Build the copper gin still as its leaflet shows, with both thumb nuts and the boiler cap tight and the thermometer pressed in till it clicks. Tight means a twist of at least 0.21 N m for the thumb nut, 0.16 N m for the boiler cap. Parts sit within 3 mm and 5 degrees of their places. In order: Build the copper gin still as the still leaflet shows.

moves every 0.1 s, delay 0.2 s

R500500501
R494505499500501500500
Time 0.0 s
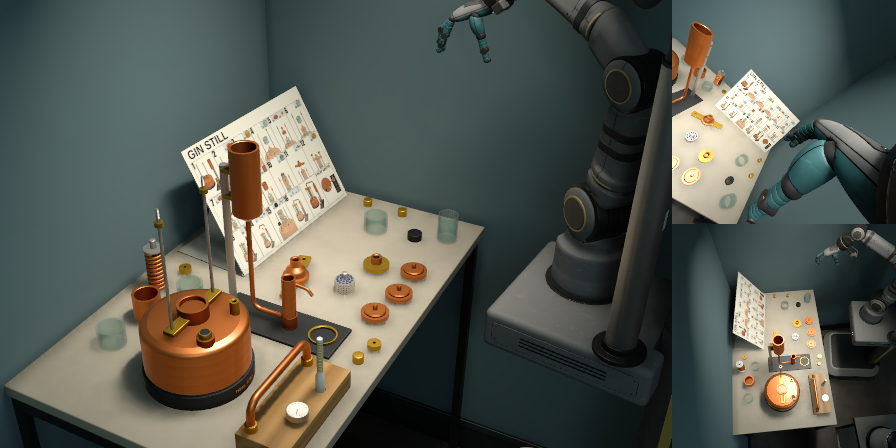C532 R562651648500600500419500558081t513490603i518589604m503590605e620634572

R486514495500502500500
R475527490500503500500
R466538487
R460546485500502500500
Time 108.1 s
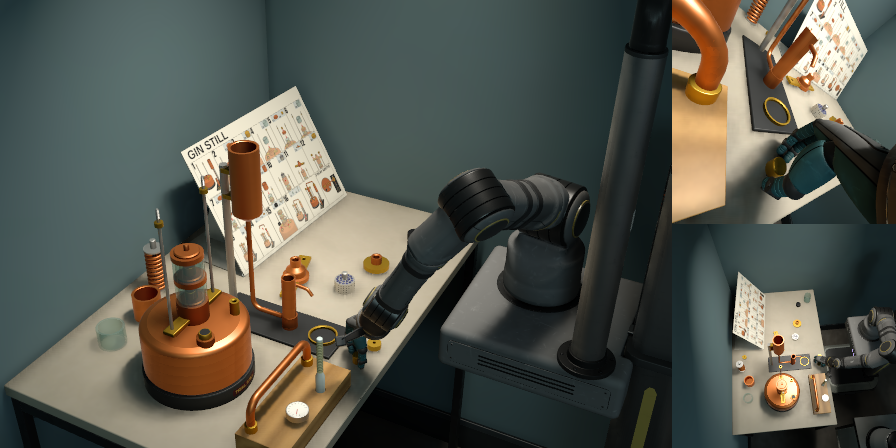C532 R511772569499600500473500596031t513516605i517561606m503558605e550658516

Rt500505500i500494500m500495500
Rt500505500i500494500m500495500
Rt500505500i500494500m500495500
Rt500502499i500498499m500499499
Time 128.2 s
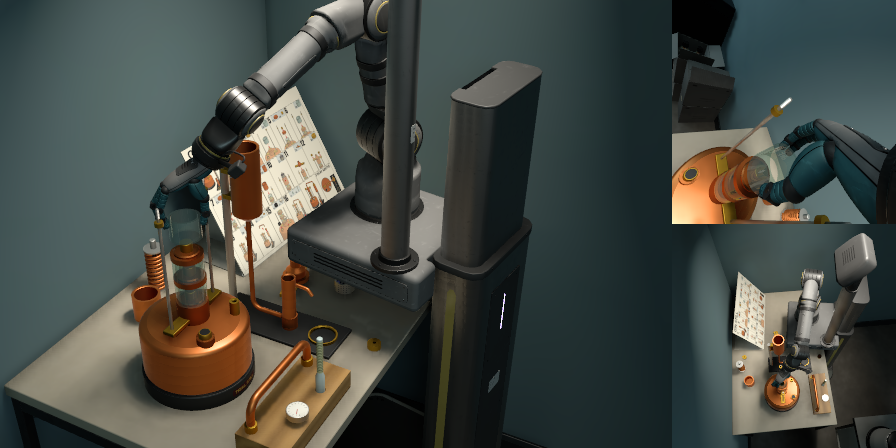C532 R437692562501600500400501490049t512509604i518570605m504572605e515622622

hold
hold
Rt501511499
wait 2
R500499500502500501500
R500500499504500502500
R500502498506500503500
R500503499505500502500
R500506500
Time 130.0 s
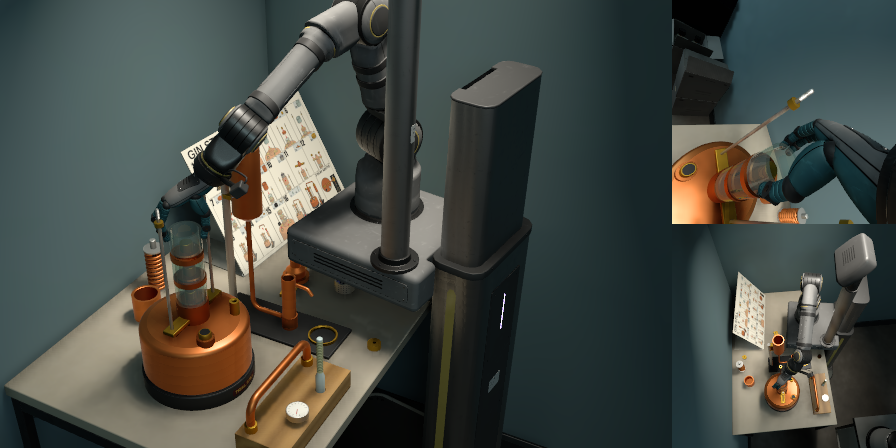C532 R437698561498600506400499490049t514509604i517570605m504571605e512623619

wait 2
R500500501t499508500i499495500m501496500
R500500501500500499500t500503500i500498500m500499500
Rt500499500i500501500m500501500
R500498501t500499500
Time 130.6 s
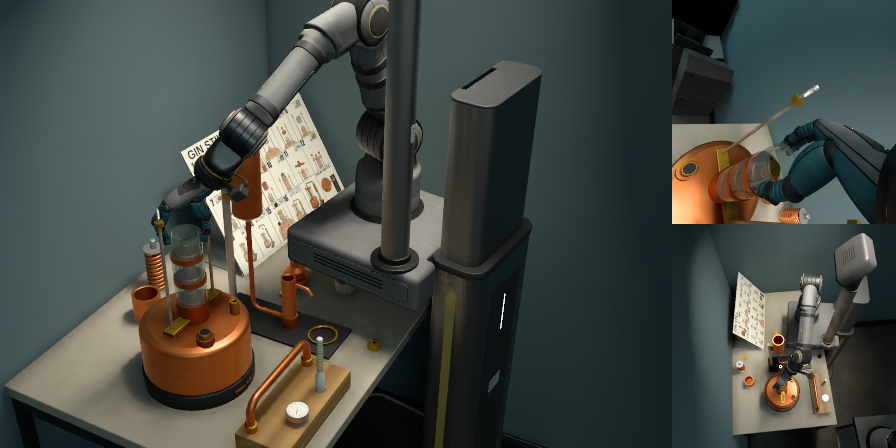C532 R437699561498600506400499490049t513509604i517570605m504571605e512623619

R500487502500499499500t500498500i500502500m500502500
R499476502500498499500t500498500i500503500m500503500
R494470503t500494500i500506500m500506500
R487473505499498500500t500489500i500510500m500510500
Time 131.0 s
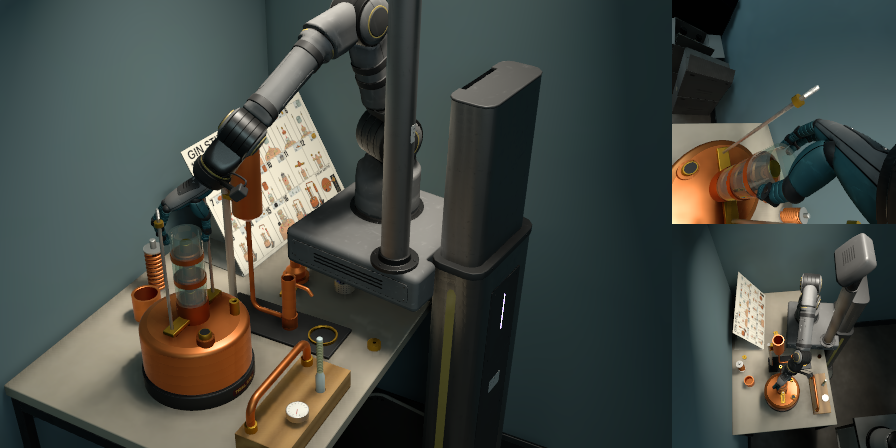C532 R437699561499600506400500490053t513507604i518572605m504573605e512623619

R471477508t500485499i500513499m500514500
R458483513498501500500t500488499i500511499
R450491518
R448500522
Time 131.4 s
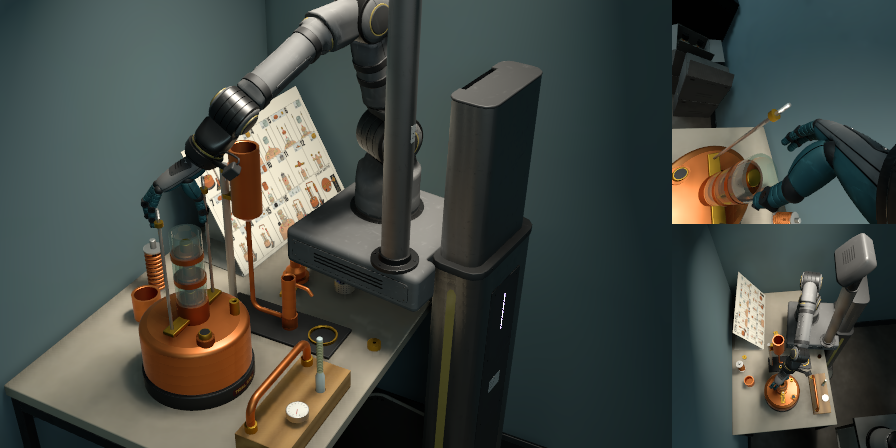C532 R433690562500600506401500488074t513496605i518582605m503583606e512623620

R451512528499498500500
R456523533498494500500
R463534539498489500500
R470541542498486501500
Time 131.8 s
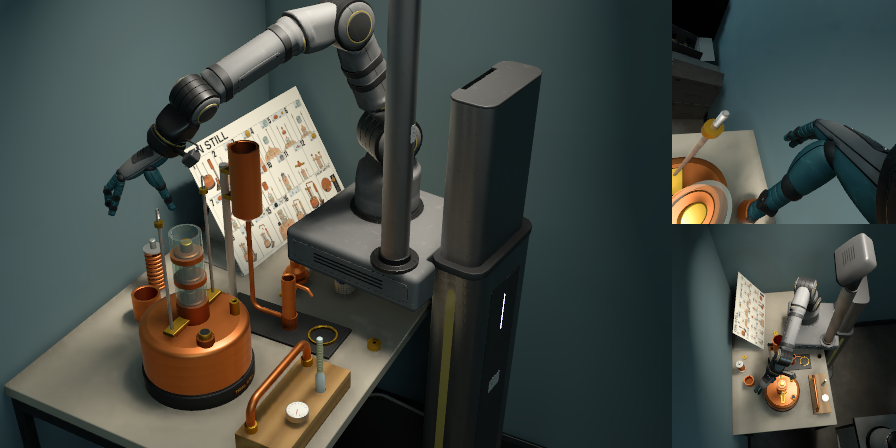C532 R417689568500600504401501489081t513490603i518589604m503589605e503626619

R478547545498484501500
R485550545498484500500
R492552546498484500500
R498554545498484500500
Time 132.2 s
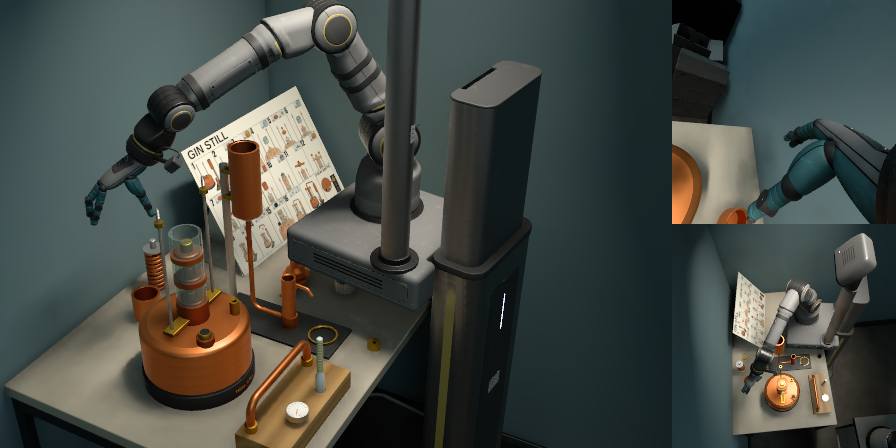C532 R406701581500600503403501475081t513490603i518589604m503589605e496628623

R502557540499485500500
R504559535499486500500
R504562527499489500500
R503564521499491500500
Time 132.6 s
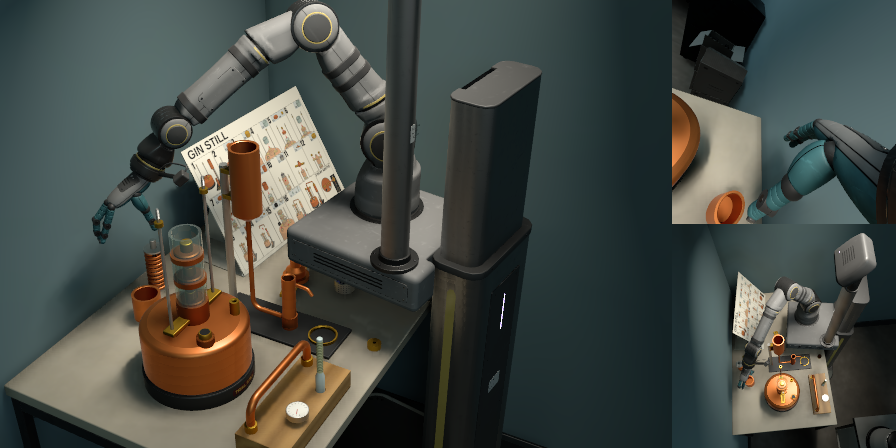C532 R404719595500600501409501458081t513490603i518589604m503589605e489632634

R502564515499493500500
R502561510
R501549506500497500500
R501535503
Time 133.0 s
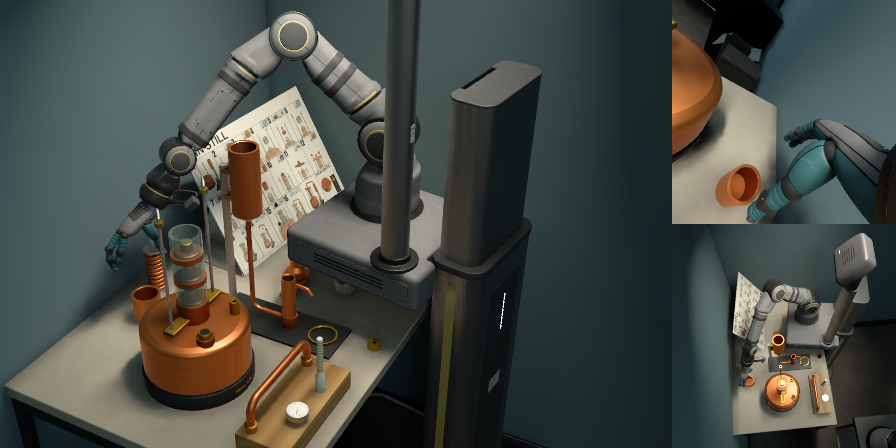C532 R405741603500600500415500447081t513490603i518589604m503589605e480642644

R501520501500499500500
R501511501
R501505501
hold
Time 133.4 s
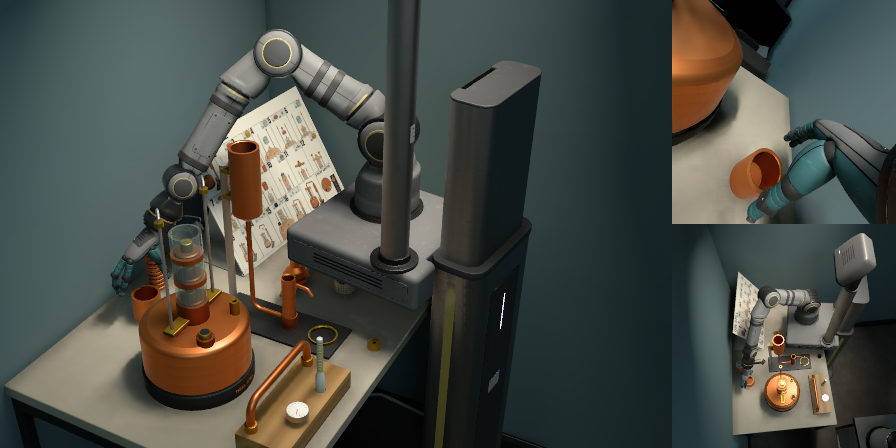C532 R406754604501600500416501445081t513490603i518589604m503589605e474650646

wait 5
R501499500
hold
hold
hold
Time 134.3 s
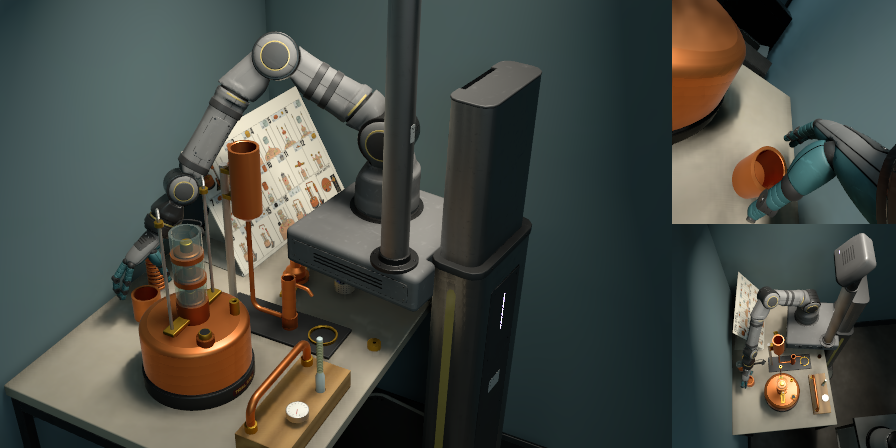C532 R406756604501600500417500445081t513490603i518589604m503589605e473651646

R500511500t499507501i500497501m500498500
R500520500t499512501i500492501m500492500
R500520500t500515501i500489501m500488500
Rt500512500i500488500m500488500
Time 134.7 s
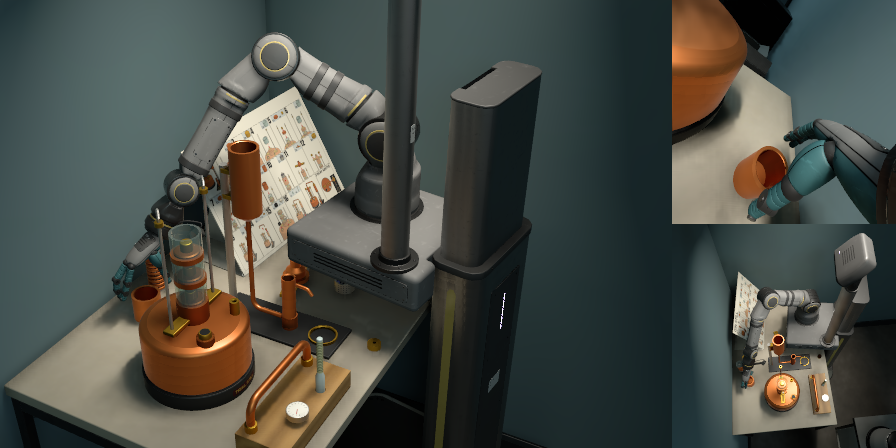C532 R406757604501600500417501445081t513493604i518587605m503588605e473652646

Rt500511500i500490500m500488500
Rt500506500i500489500m500488500
Ri500501500m500501500
Rt500508500i500499500m500502500
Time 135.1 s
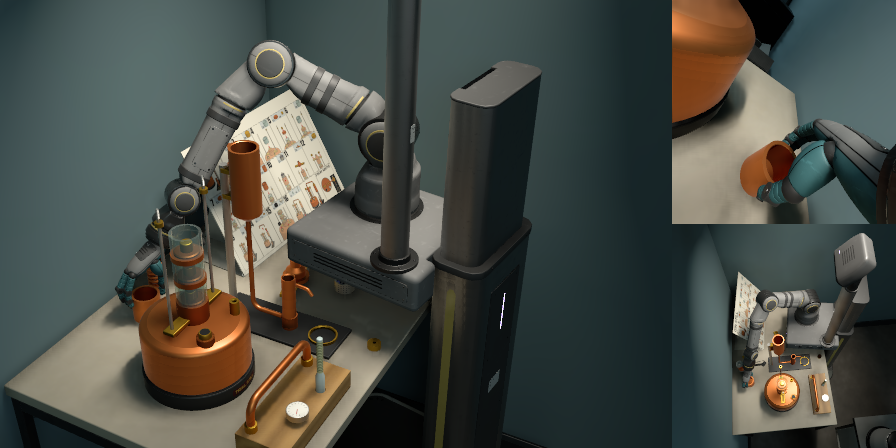C532 R406761604501600500417501445056t513506605i517574605m504575605e471655645

Rt500514499i500498500m500502499
Ri500495500m500498499
Ri500492500m500495499
Rt501510499i500491500
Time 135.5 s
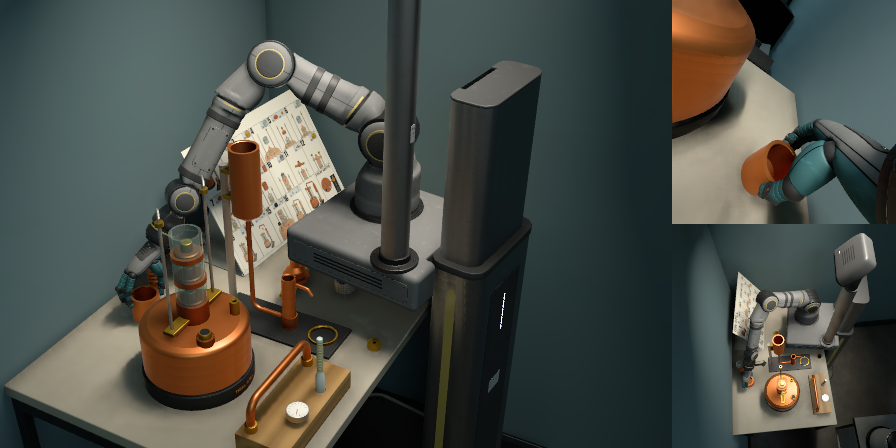C532 R406761604501600500417500445053t513510605i518575605m503575605e471655645

R501492501
R501479501500501500500
R500460501500502500500
R500444500500504500500
R501433501500505500500
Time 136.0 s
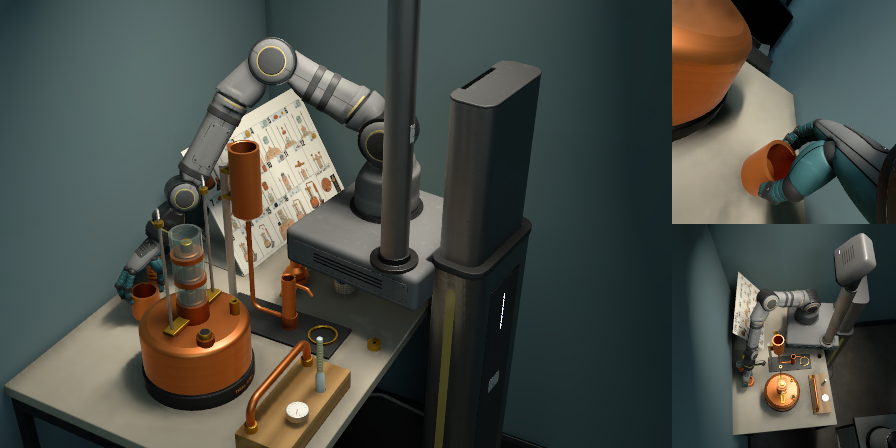C532 R406758604501600500416500445052t513509605i518574605m503575605e472653645

R503428503500506500500
R505427509500507500500
R508428515500508500500
R511430522499510500500
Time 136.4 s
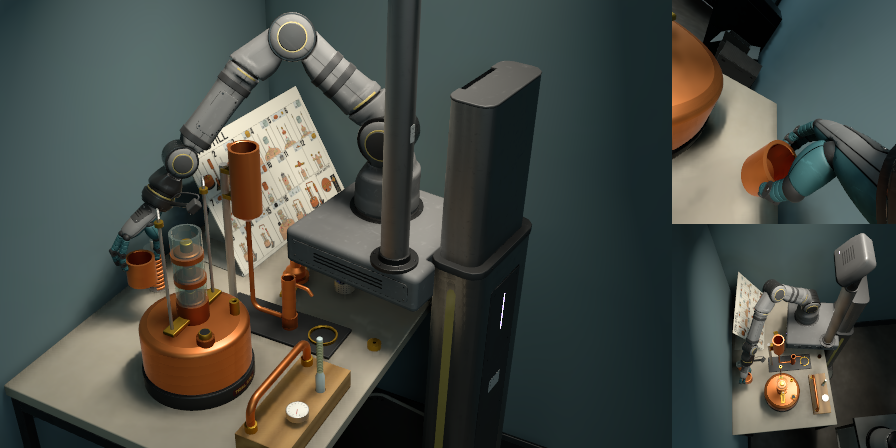C532 R406737604500600500413500450052t513509605i518574605m503574605e481641644

R514433528499511499500
R516435533500512499500
R518437536500513499500
R521438537500514500500
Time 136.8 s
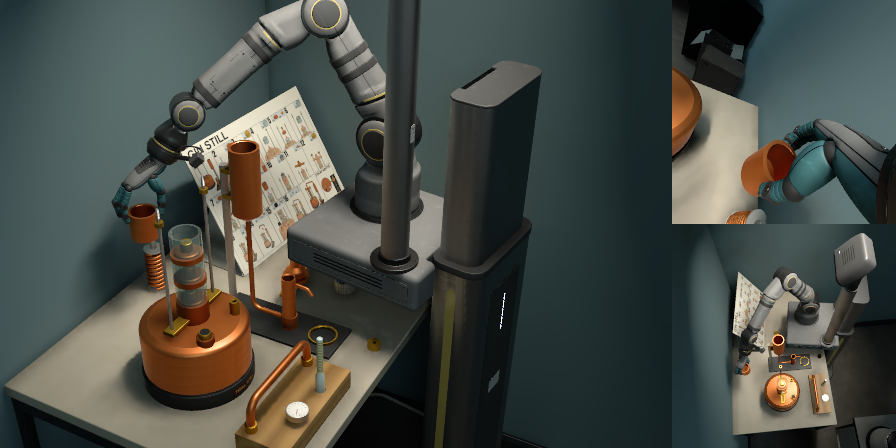C532 R409714611500600499408500460052t513509605i518574605m503574605e496629644

R522439536500514500500
R524439535500514499500
R525439533500513499500
R525437532500512499500
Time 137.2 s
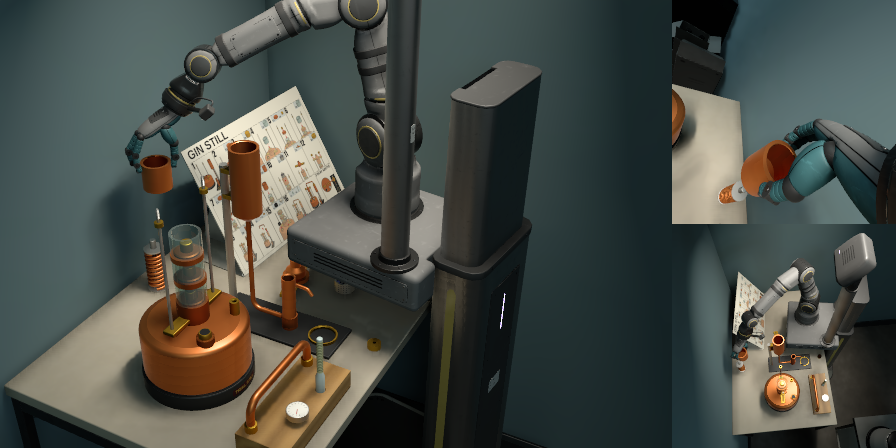C532 R416694623500600500403500475052t513509605i518574605m503574605e513622637

R524436531500511500500
R522435531500510500500
R521436532500508500500
R518442530500506500500
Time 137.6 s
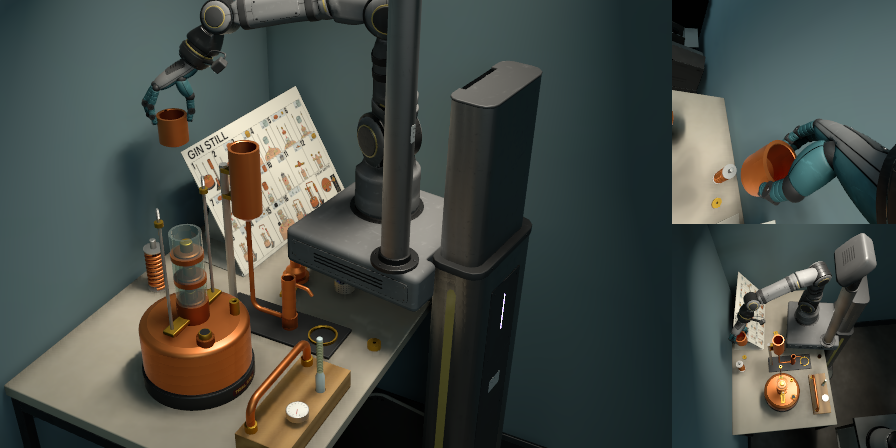C532 R424674633500600500401500489052t513509605i518574605m503574605e525621622

R515451526500505500500
R510466520
R506480512
hold
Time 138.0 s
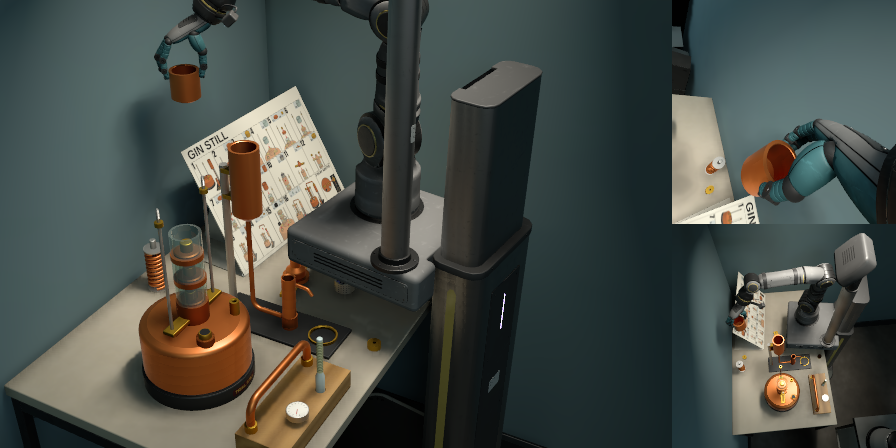C532 R430657640500600500400500496052t513509605i518574605m503574605e529621618

hold
R500499502
hold
hold
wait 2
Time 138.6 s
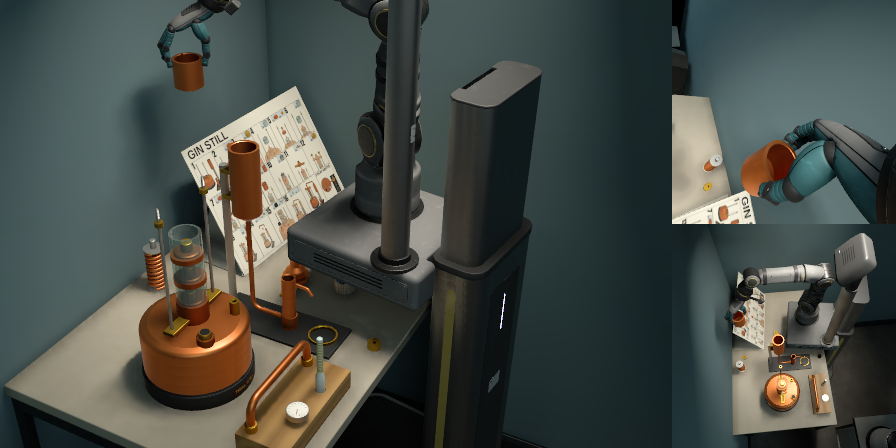C532 R431653643500600500400500497052t513509605i518574605m503574605e528621619

R499500502t501511499i498493500m501496500
hold
hold
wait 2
B496500500
